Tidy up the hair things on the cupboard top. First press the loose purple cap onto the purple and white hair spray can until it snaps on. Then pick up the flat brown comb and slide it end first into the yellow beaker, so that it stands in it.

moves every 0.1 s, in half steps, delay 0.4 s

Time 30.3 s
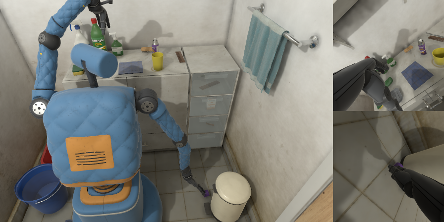C541 R533859436469587462594534503031t558603574i533643596m506657595r478644597e514732449 L414600532500600495508495400096t517513622i529394623m506393625r482393621e357598489

R485496498m500490511
R483494499m500490512
R483492499m500491510
R485492498m500491510
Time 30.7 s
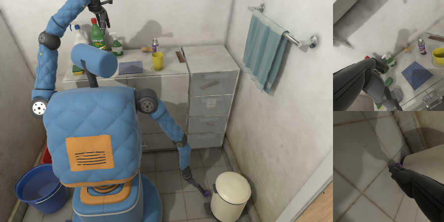C541 R533859436470588462594533503030t558603574i533643596m506656597r478644597e514732449 L414600532500600495508495400096t517513622i529394623m506393625r482393621e357598489

R487492498m500492509
R489494500
R492494500m500495505
R497492500m500502497
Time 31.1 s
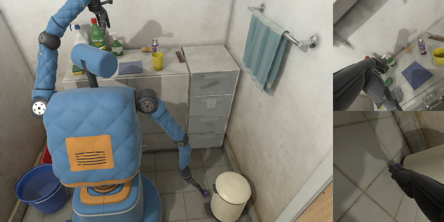C541 R532858437470587462594534503028t558603574i533643596m506652602r478644597e515731449 L414600532500600495508495400096t517513622i529394623m506393625r482393621e357598489

Rm500507492
Rm500507493
Rm500505495
hold
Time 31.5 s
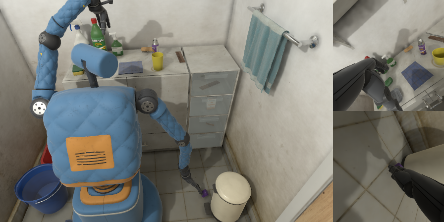C541 R530858437467586462593537502024t558603574i533643596m506645610r478644597e517730449 L414600532500600495508495400096t517513622i529394623m506393625r482393621e357598489

hold
R501492501504502502500
R508486506510506502500
R519484512514510500500
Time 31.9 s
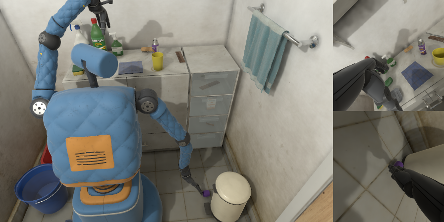C541 R530857437466586462593537502028t558603574i533643596m506652602r478644597e518729449 L414600532500600495508495400096t517513622i529394623m506393625r482393621e357598489

R529486517520512501500
R536488515521512502500
R541490511521512502500
R539494510520512501500
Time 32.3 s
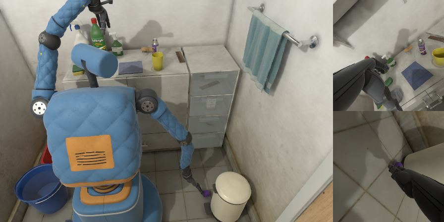C541 R531856438465588467593538501028t558603574i533643596m506653602r478644597e520728448 L414600532500600495508495400096t517513622i529394623m506393625r482393621e357598489

R538496506517512501500
R528500501
R521502502504502499500
R511504503
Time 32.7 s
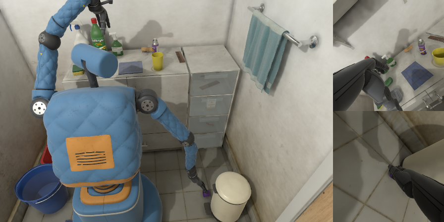C541 R539854442461591484592539499028t558603574i533643596m506653602r478644597e523725445 L414600532500600495508495400096t517513622i529394623m506393625r482393621e357598489

R504506502
R501504501
R500502503
R496502498
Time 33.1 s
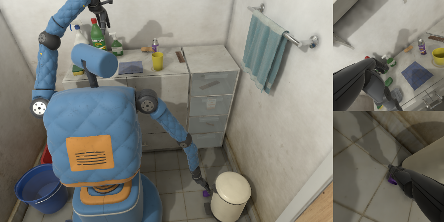C541 R545855443460591492592540497028t558603574i533643596m506653602r478644597e519728445 L414600532500600495508495400096t517513622i529394623m506393625r482393621e357598489

R492502500
R486500497m500500499
R483500497
R480498494m500498502
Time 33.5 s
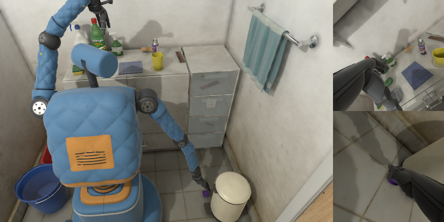C541 R546857443461592492592539497029t558603574i533643596m506653602r478644597e514732448 L414600532500600495508495400096t517513622i529394623m506393625r482393621e357598489

R476498495
R479496498m500498502
R479494498m500498503
R476494498
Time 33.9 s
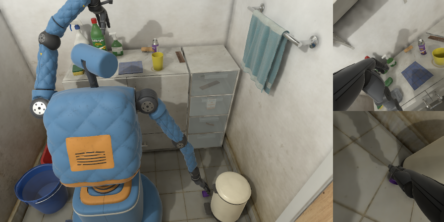C541 R543858443461592492592539497030t558603574i533643596m506655598r478644597e513732448 L414600532500600495508495400096t517513622i529394623m506393625r482393621e357598489

R480494496
R483494497
R486496497m500499502
R489496497
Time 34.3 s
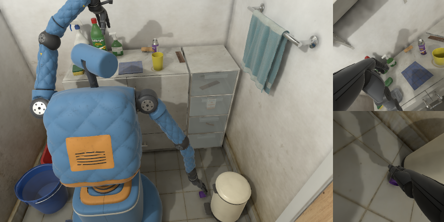C541 R539858442461592492592539497029t558603574i533643596m506654600r478644597e516730443 L414600532500600495508495400096t517513622i529394623m506393625r482393621e357598489

R490496498m500500499
R496496498m500497503
Rm500500499
hold
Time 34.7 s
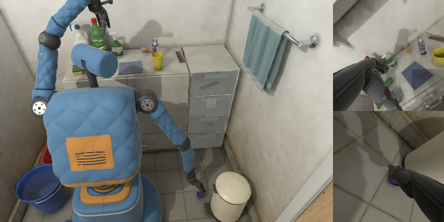C541 R535858442461592492592539497029t558603574i533643596m506653601r478644597e517729440 L414600532500600495508495400096t517513622i529394623m506393625r482393621e357598489

Rm500501499
R500496497
R505496490499496501500
R509496481497492503500
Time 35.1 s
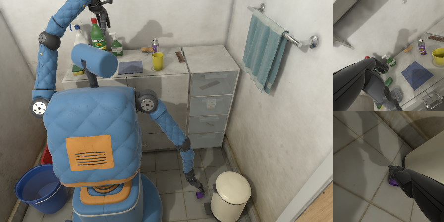C541 R535858442461592492592539497028t558603574i533643596m506652602r478644597e517729439 L414600532500600495508495400096t517513622i529394623m506393625r482393621e357598489

R509496478496492501500
R504496477496492501500
R499500484
R496504493499498501500
R494504500
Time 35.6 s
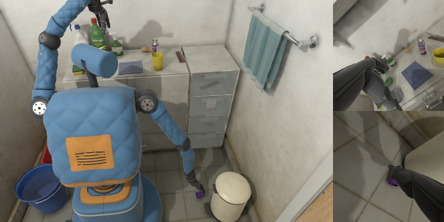C541 R536858439460591490592540500028t558603574i533643596m506653602r478644597e517729440 L414600532500600495508495400096t517513622i529394623m506393625r482393621e357598489

R492504500
R487502495
R486502497501502499500
R482502501500510500500
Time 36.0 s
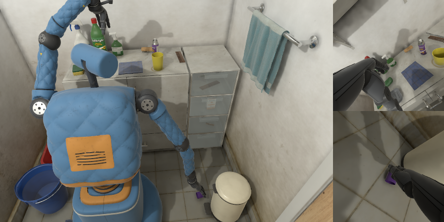C541 R536858436459590486591541502028t558603574i533643596m506653602r478644597e515730441 L414600532500600495508495400096t517513622i529394623m506393625r482393621e357598489

R477502505500518500500i500500501
R476500509500524500500
R471498507500528500500
R470496512500528500500
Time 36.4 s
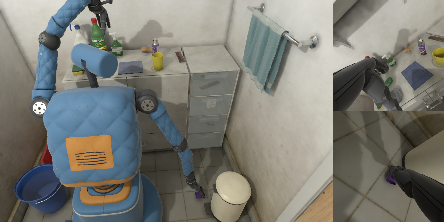C541 R534860435459590487591541502029t558603574i533643596m506653602r478644597e512732440 L414600532500600495508495400096t517513622i529394623m506393625r482393621e357598489

R468496513500528500500
R471496516500530500500
R471496516499530501500
R473496517499530501500e507500510
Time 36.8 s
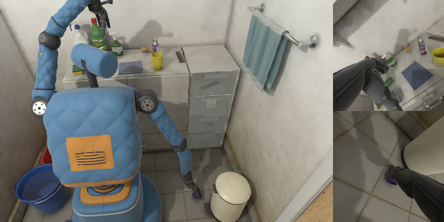C541 R528861437458590494590541486029t558603574i533643596m506653601r478644597e513732440 L414600532500600495508495400096t517513622i529394623m506393625r482393621e357598489

R474496522500530500500e504500510
R475496523500528500500
R475496523500528500500
R478496523500528500500
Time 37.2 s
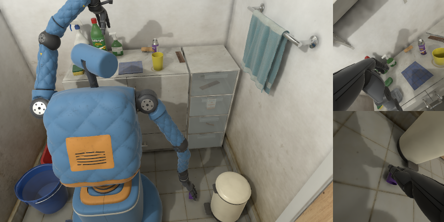C541 R522861441457590503584541465029t558603574i533643597m506653601r478644597e514731440 L414600532500600495508495400096t517513622i529394623m506393625r482393621e357598489

R481496523500526500500
R479496522501518501500
R478496518501508501500
R481496512500504500500
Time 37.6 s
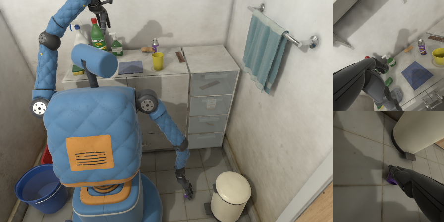C541 R516861447459590512574541447029t558603574i533643597m506653601r478644597e514731441 L414600532500600495508495400096t517513622i529394623m506393625r482393621e357598489

R485498511
hold
hold
hold
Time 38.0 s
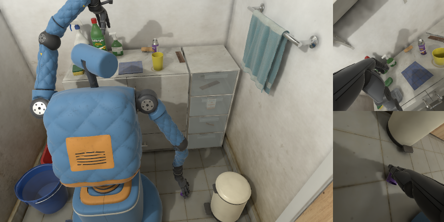C541 R512860451461590518566541437029t558603574i533643597m506653601r478644597e513732441 L414600532500600495508495400096t517513622i529394623m506393625r482393621e357598489

R494496503
R490496507500502500500
R483496514500504500500
R478496520500506500500
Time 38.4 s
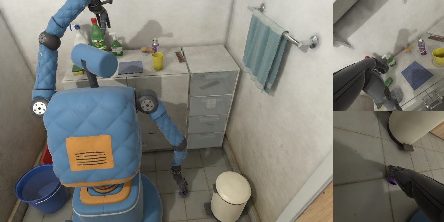C541 R510860453461590518565541437029t558603574i533643597m506653601r478644597e513732442 L414600532500600495508495400096t517513622i529394623m506393625r482393621e357598489

R471496527500508500500
R466496531500508500500e482510501
R461496531e476514498
R458496531e473514500
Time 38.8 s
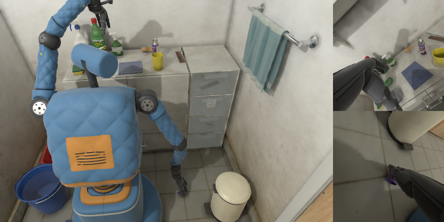C541 R508860454461590519564541436029t558603574i533643597m506653601r478644597e512732442 L414600532500600495508495400096t517513622i529394623m506393625r482393621e357598489

R458496534e470514503
R458496534e469514502
R458496534
R458496534
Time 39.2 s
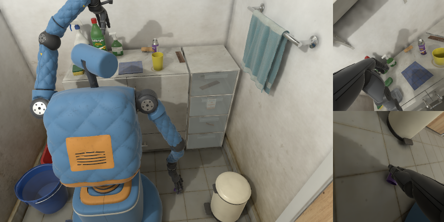C541 R501860461462590520561541432029t558603574i533643597m506653601r478644597e509734442 L414600532500600495508495400096t517513622i529394623m506393625r482393621e357598489

R459496533
R461496531
R464496528e467512509
R465496527
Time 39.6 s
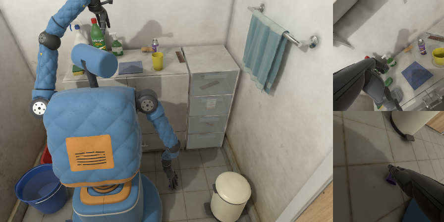C541 R492860469462590520561541432029t558603574i533643597m506653601r478644597e503737443 L414600532500600495508495400096t517513622i529394623m506393625r482393621e357598489

R470498520i500500499
R478498518i500500499
R484496512
R488496511
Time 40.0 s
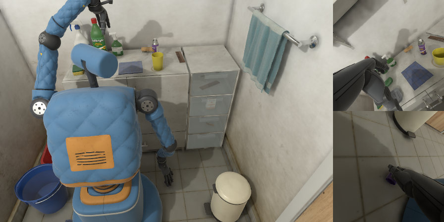C541 R483860476462590520561541433029t558603574i533643597m506653601r478644597e497740446 L414600532500600495508495400096t517513622i529394623m506393625r482393621e357598489

R491496505i500500501
R496494501i500500501
R499478499
R503462497e514492462
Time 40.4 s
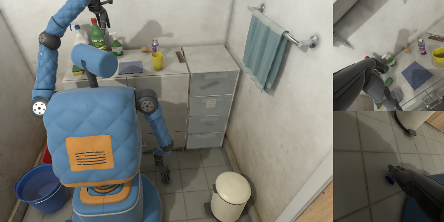C541 R478860480462590520561541432029t558603574i533643596m506653601r478644597e494741448 L414600532500600495508495400096t517513622i529394623m506393625r482393621e357598489

R506460495501494499500e509492456
R507466493503488497500e507492463
R510480493504478496500e508494479
R512492492504470496500
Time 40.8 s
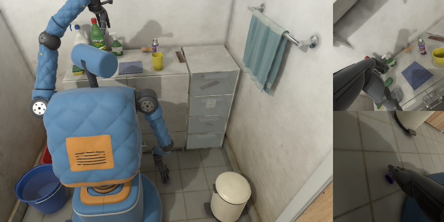C541 R476858481462590520561541432029t558603574i533643597m506653602r478644597e494741447 L414600532500600495508495400096t517513622i529394623m506393625r482393621e357598489

R510498490503466494500
R509498489503464494500
R510498490506464495500
R510498490506466495500
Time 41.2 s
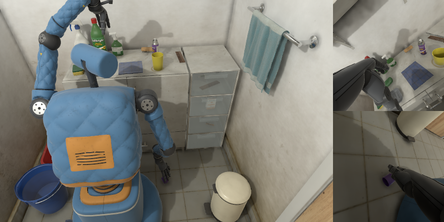C541 R478851479462591518568541439029t558603574i533643597m506653602r478644597e497739439 L414600532500600495508495400096t517513622i529394623m506393625r482393621e357598489

R509498489503466494500
R509498489503464494500
R509498489504464493500
R509496489504466493500e515494502
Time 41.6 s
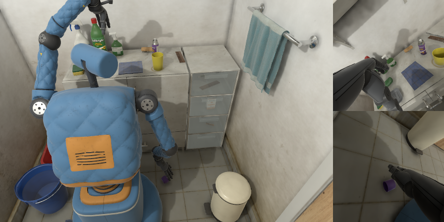C541 R481851477462592510584539462029t558603574i533643597m506653602r478644597e499738438 L414600532500600495508495400096t517513622i529394623m506393625r482393621e357598489

R510496490504466496500
R509498492504466496500
R509498489504466493500
R509498489504466493500
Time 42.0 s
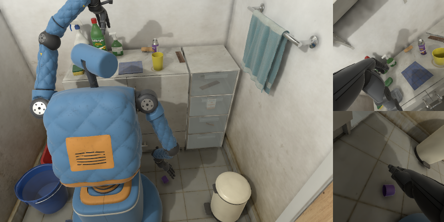C541 R483852474464593502592536487029t558603574i533643597m506653602r478644597e502736436 L414600532500600495508495400096t517513622i529394623m506393625r482393621e357598489

R509498489503464494500
R509498489503464494500
R509498489506466495500
R509498489506466495500
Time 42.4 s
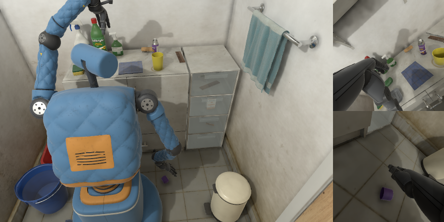C541 R485852472468595496594532514029t558603574i533643597m506653602r478644597e505735436 L414600532500600495508495400096t517513622i529394623m506393625r482393621e357598489

R506498492503466494500e511496506
R504500496503466494500e510498510
R501502499506464495500
R499502499506466495500
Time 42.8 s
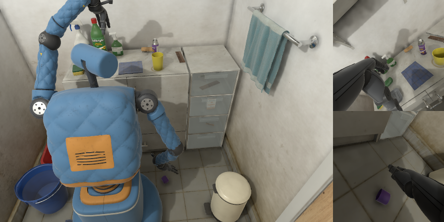C541 R487852470474596491588527540029t558603574i533643597m506653602r478644597e507734435 L414600532500600495508495400096t517513622i529394623m506393625r482393621e357598489

R499500499503470494500
R499500499503474494500
R499500499503480497500
R499500501501488499500
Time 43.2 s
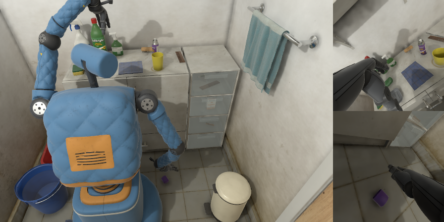C541 R488853468482598488574522563029t558603574i533643597m506653602r478644597e509733436 L414600532500600495508495400096t517513622i529394623m506393625r482393621e357598489

hold
hold
hold
Rt503499500i500498501
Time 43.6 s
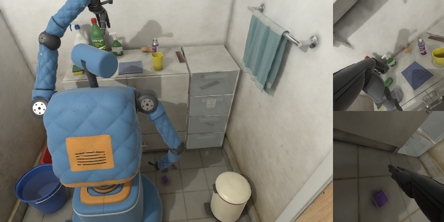C541 R488853468487598487561518577029t558603574i533643597m506653602r478644597e509733436 L414600532500600495508495400096t517513622i529394623m506393625r482393621e357598489

Rt518481511i499491510m500494506r501491508
Rt521453530i497478519m500479516r505455523
Rt500424544i496469523m500468520r508411506
Rt458408541i497476516m500462516r508409468
Rt441425522i498485508r504440451
Rt456457506i499492504m500485503
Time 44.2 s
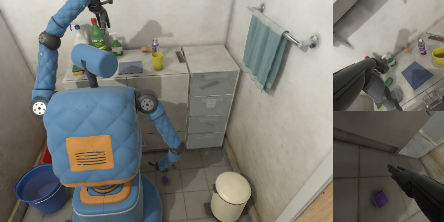C541 R488853468488598487559518579030t563600576i533640599m506652603r478643599e509733436 L414600532500600495508495400096t517513622i529394623m506393625r482393621e357598489

Rt480479497r500497488
Rt490492497r500500494
R501498499500504500500t493504500i499495501m500495500
R501504499501512499500i499495501m500495500
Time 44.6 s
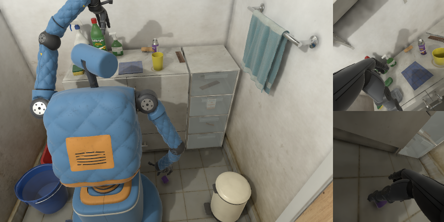C541 R488853468488598487559518579088t542507625i530611621m506612624r487543583e509733436 L414600532500600495508495400096t517513622i529394623m506393625r482393621e357598489

R500508497502522496500m500495500
R500510497502530496500i500498499m500495500r500500499
R503514497502532496500m500495500e469516507
R503514497502532496500t500499500m500495500
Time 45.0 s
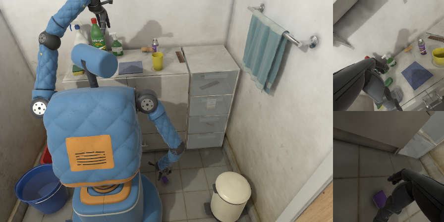C541 R488853468488598487560518578096t518488622i529603624m506606625r487540568e509733436 L414600532500600495508495400096t517513622i529394623m506393625r482393621e357598489

R501512499503530497500t500496500i500499499m500495500
R501512499501526499500i500496500m500495500
R501516499500518497500i500495500m500495500
R501520499500510497500i500495500m500495500
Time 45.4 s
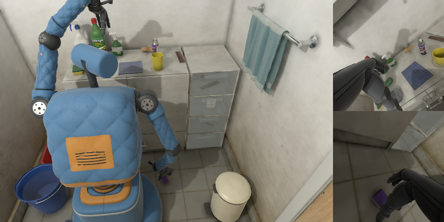C541 R489857468488599490575515564086t517495623i528596626m506599625r487540567e503736436 L414600532500600495508495400096t517513622i529394623m506393625r482393621e357598489

R500524500i500495500m500495500
R500526500i500495500m500495500
R500526500i500495500m500495500
R500524500i500495500m500495500
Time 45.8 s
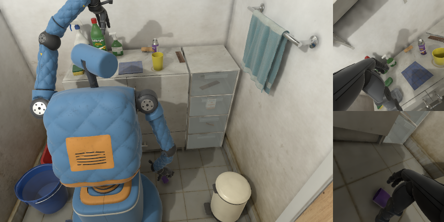C541 R489860467488599494586513548085t517492623i528593625m506593624r487540567e496739438 L414600532500600495508495400096t517513622i529394623m506393625r482393621e357598489

R500514500i500495500m500495500
Ri500495500m500495500
R500498500i500495500m500495500
Ri500495500m500495500
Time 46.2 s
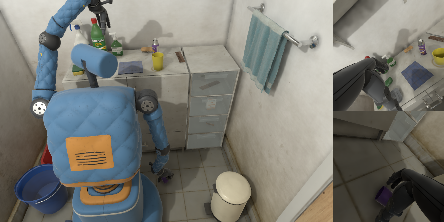C541 R489867467488599494587513547079t517491623i527587625m506587625r487540567e487742443 L414600532500600495508495400096t517513622i529394623m506393625r482393621e357598489

Ri500495500m500495500
Ri500495500m500495500
Ri500495500m500495500
Ri500495500m500495500
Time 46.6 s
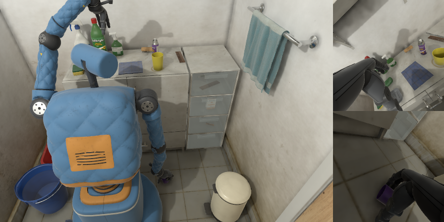C541 R489869467489599494587513547074t517491623i527581625m506581625r487540567e482743447 L414600532500600495508495400096t517513622i529394623m506393625r482393621e357598489

Ri500495500m500495500
Ri500495500m500495500
Ri500495500m500495500
Ri500495500m500495500
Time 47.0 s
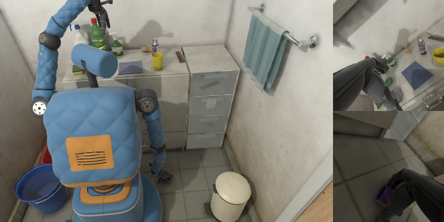C541 R489869467489599494587513547068t517491623i526575625m506575625r487540567e482743447 L414600532500600495508495400096t517513622i529394623m506393625r482393621e357598489

Ri500495500m500495500
Ri500495500m500495500
Ri500495500m500495500
Ri500495500m500495500
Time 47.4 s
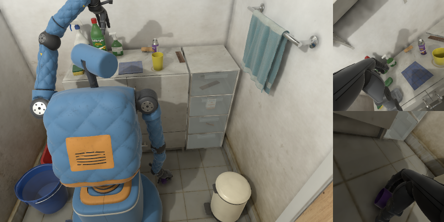C541 R489869467489599494587513547062t517491623i526569625m506569625r487540567e482743447 L414600532500600495508495400096t517513622i529394623m506393625r482393621e357598489

Ri499495500m500495500
Ri499495500m500495500
Ri499494500m500495500
Ri499494500m500495500
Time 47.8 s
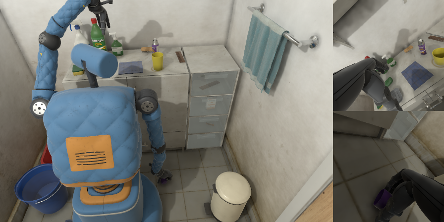C541 R489869467489599494587513547056t517491623i525564625m506563625r487540567e482743447 L414600532500600495508495400096t517513622i529394623m506393625r482393621e357598489

Ri499494500m500495500
Rt500504501i500498499m500499499
Rt500506501i500500499
Rt500511502i501511501m500509501
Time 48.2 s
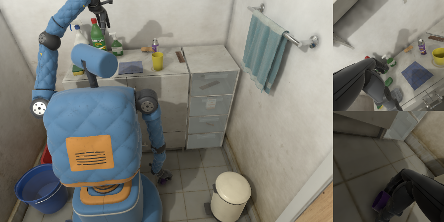C541 R489869467489599494587513547050t517491623i524557625m506557625r487540567e482743447 L414600532500600495508495400096t517513622i529394623m506393625r482393621e357598489

Rt500515501i502522501m500521501
Rt500516500i502524500m500523500
Rt500513499m500519499
Rt500506499i501510499
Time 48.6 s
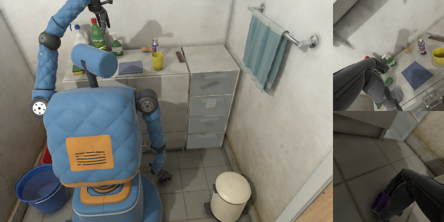C541 R489869467489599494587513547045t517492623i524554625m506554624r487540567e482743447 L414600532500600495508495400096t517513622i529394623m506393625r482393621e357598489

hold
Rm500502500
hold
hold
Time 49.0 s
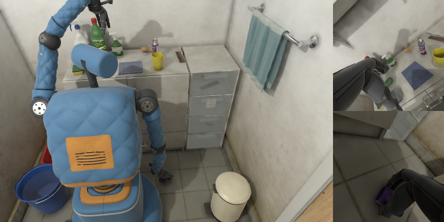C541 R489869467489599494587513547052t517510624i526578625m506577625r487540567e482743447 L414600532500600495508495400096t517513622i529394623m506393625r482393621e357598489

hold
hold
hold
hold
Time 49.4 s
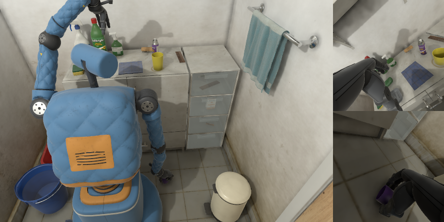C541 R489869467489599494587513547054t517512624i527582625m506582625r487540567e482743447 L414600532500600495508495400096t517513622i529394623m506393625r482393621e357598489

hold
hold
hold
hold
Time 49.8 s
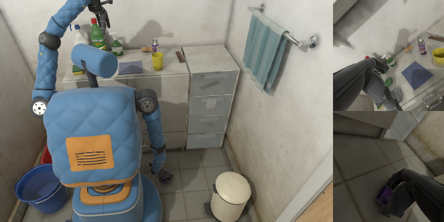C541 R489869467489599494587513547054t517512624i527582625m506582625r487540567e482743447 L414600532500600495508495400096t517513622i529394623m506393625r482393621e357598489

Rt500504500i500497500m500497500
Rt500505500i500495500m500495500
Rt500505500m500495500
Rt500504500i500495500m500495500
Rt500499500i500495500m500495500
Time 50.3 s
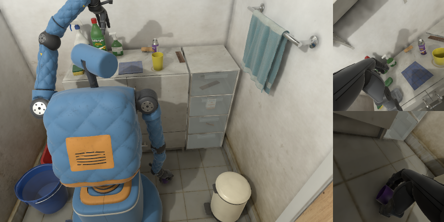C541 R489869467489599494587513547054t517512624i527582625m506582625r487540567e482743447 L414600532500600495508495400096t517513622i529394623m506393625r482393621e357598489

Rt500501500i500499500m500499500
Rt501508499i500498499m500498499r500500499
Rt501516498i500496499m500497499r500500497
Rt501517497i500493499m500494498
